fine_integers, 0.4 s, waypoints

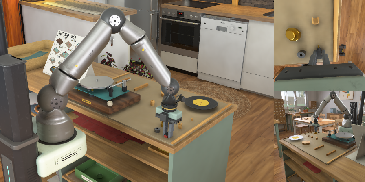R 429 -279 22, 0 0 -100, 0 -100 0, 17. Base. Camera -681 -1052 784, 70 60 -38, 66 -75 1
42902,-27861,2242,-31404,-24,-34,1669,0,0,0

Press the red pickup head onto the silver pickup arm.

42846,-27655,3048,-31408,-30,-41,728,2,20,0
